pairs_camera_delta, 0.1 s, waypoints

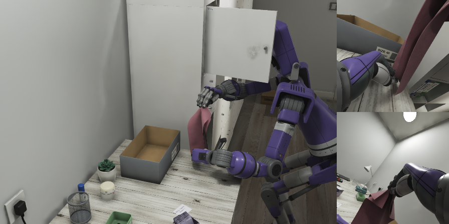R 163 -29 1595, -57 75 -33, -37 -60 -71, 0, tips 13 40 124, 22 49 125, 5 51 127, -13 47 122. L 158 203 1677, 13 12 98, 99 6 -14, 1, tips 15 -37 125, 21 -51 126, 4 -54 125, -12 -56 122. Camera 947, -1 -90 -43

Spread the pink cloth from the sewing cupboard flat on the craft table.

R: position x=+0 y=+0 z=+0 rotation rx=+0.0 ry=-0.2 rz=-0.2 thumb thumb_x=+6 thumb_y=+37 thumb_z=-20 index index_x=-4 index_y=-22 index_z=-11 middle middle_x=+0 middle_y=-15 middle_z=-8 ring ring_x=+0 ring_y=+0 ring_z=+0 | L: position x=+5 y=+0 z=-1 rotation rx=+0.0 ry=-0.3 rz=-0.1 grip=-1 thumb thumb_x=-1 thumb_y=-8 thumb_z=+0 index index_x=+0 index_y=+4 index_z=-2 middle middle_x=+0 middle_y=+7 middle_z=+0 ring ring_x=+0 ring_y=+8 ring_z=+0
